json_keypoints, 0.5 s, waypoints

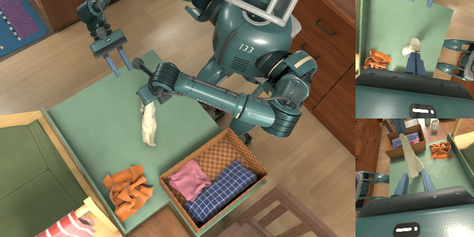R 470 -137 246, 1 82 -57, 100 -1 0, 34. L 458 7 279, 0 -34 -94, -100 -1 1, 2. Base. Camera 734 437 1212, -28 -31 -91, -79 61 4
{"right": {"points": [469.7, -235.4, 315.0, 443.5, -136.8, 246.3, 497.5, -137.3, 246.3]}, "left": {"points": [458.5, 47.9, 391.5, 447.0, 6.8, 278.8, 468.9, 7.0, 278.6]}, "base": [0.0, 0.0, 0.000]}

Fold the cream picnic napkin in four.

{"right": {"points": [469.9, -235.7, 315.0, 443.7, -137.1, 246.3, 497.7, -137.5, 246.2]}, "left": {"points": [456.8, 47.7, 398.6, 446.8, 8.9, 285.0, 466.6, 6.5, 285.8]}}
